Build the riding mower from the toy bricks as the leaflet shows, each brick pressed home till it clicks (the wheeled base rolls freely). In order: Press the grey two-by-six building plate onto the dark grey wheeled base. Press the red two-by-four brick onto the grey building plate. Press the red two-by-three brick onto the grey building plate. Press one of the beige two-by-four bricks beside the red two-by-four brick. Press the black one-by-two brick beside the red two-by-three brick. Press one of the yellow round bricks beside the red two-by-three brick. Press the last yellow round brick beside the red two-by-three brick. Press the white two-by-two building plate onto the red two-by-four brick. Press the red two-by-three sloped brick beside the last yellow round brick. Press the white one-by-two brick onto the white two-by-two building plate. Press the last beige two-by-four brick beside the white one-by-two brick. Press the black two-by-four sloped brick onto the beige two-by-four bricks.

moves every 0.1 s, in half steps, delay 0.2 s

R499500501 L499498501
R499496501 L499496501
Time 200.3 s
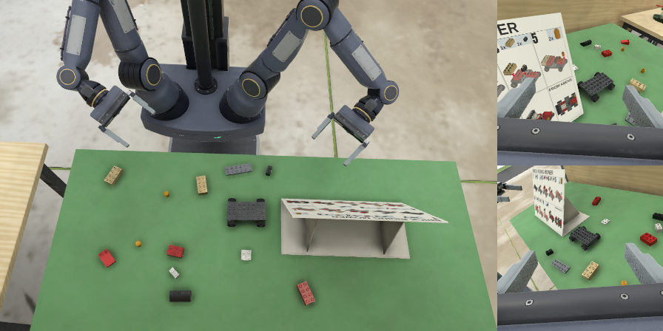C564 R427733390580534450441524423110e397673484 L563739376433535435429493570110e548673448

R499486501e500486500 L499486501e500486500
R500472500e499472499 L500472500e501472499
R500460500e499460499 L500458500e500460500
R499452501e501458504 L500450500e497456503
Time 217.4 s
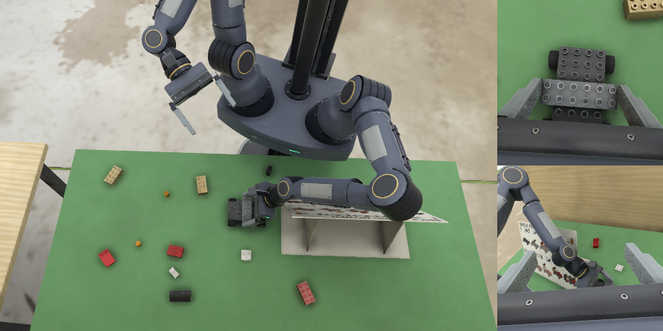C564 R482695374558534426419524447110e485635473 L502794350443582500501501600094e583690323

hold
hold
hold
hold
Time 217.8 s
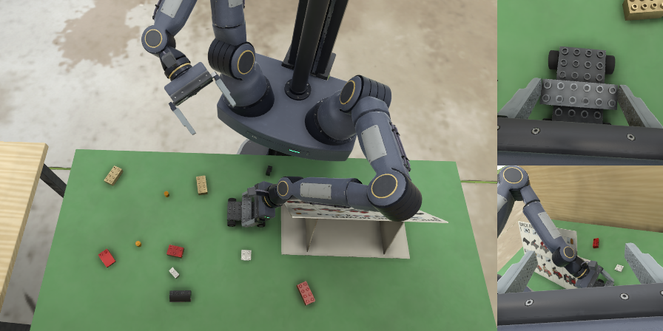C564 R482695374558534426419524447110e485635473 L502794350443582500501501600094e583689323

L501500501501500501500
L500500503501500501512
hold
hold
L501500501
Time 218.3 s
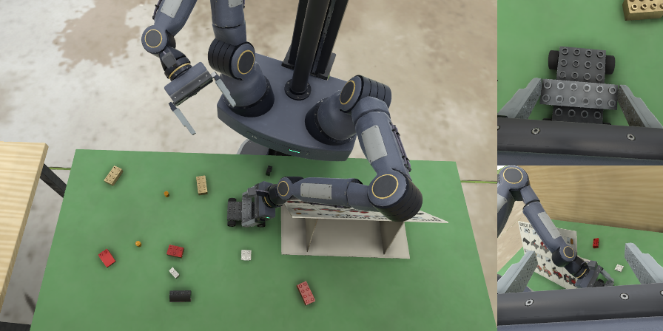C564 R482695374558534426419524447110e485635473 L502794350443582500501501600094e583690323

hold
hold
hold
hold
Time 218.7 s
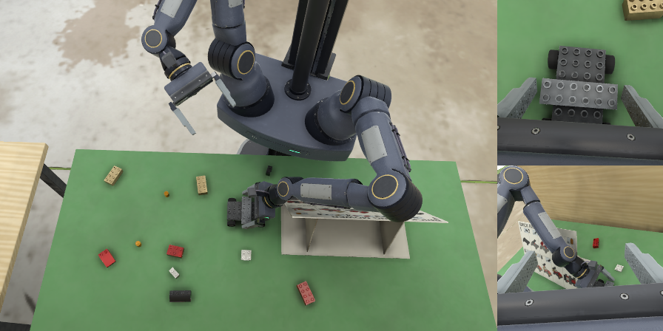C564 R482695374558534426419524447110e485635473 L502794350443582501501500600106e583690323

L499468499
L496436496500498500497
L499408490500496500500
L505396482500494497500
L513392469500492497500
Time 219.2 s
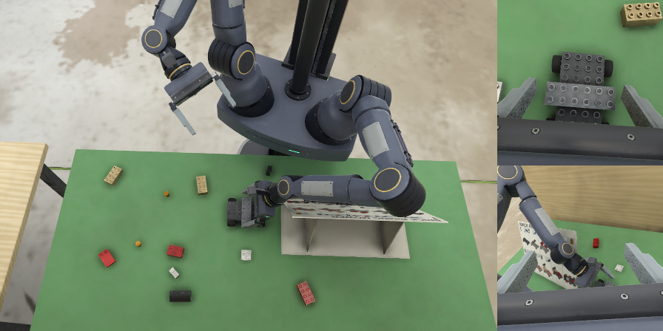C564 R482695374558534426419524447110e485635473 L502788349443582500500500600106e583682325

L516396464500492497496
L523398451500492497500
L526400446499492499500
L534406439500492500500
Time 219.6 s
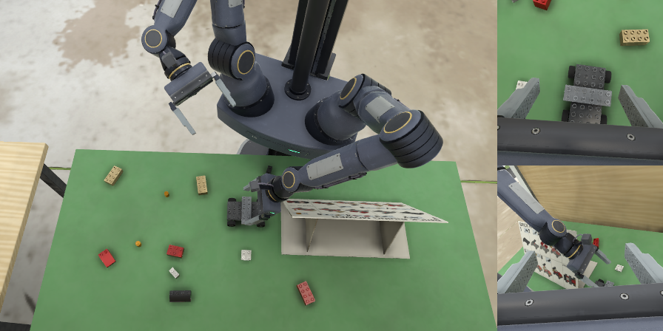C564 R482695374559534426419524447110e485635473 L504767344445583498495500600099e581653344

L541412435501492499496
L547420430500492497500
L548426429499492499497
L550430427499492499500
